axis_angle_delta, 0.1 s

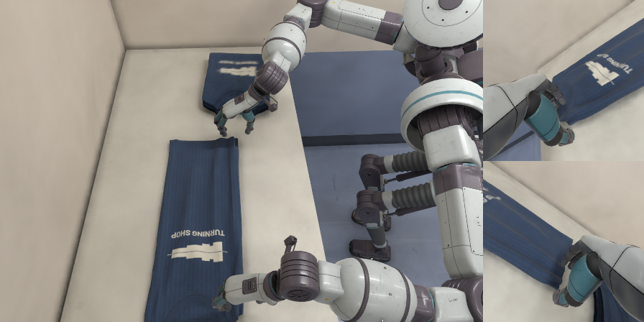R 730 209 82, 0 1 -100, 95 32 1, 65, tips 21 15 153, 30 100 155, 6 101 154. L 542 781 80, 0 0 -100, -95 -31 0, 65, tips 21 -15 153, 30 -101 155, 6 -100 154. Base. Camera 475 1052 1049, 16 -59 -79, -96 -27 0

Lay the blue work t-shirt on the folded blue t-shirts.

right position: -0.1 0.0 0.0; rotation: -0.02 -0.03 -1.00 0.2; thumb: 0.0 0.0 0.0; index: 0.0 0.1 0.0; middle: 0.0 0.0 0.0
left position: 0.2 -0.2 0.1; rotation: -0.01 0.03 -1.00 0.2; gripper: 6.5; thumb: 0.0 0.0 0.0; index: 0.0 -0.1 0.0; middle: 0.0 0.0 0.0
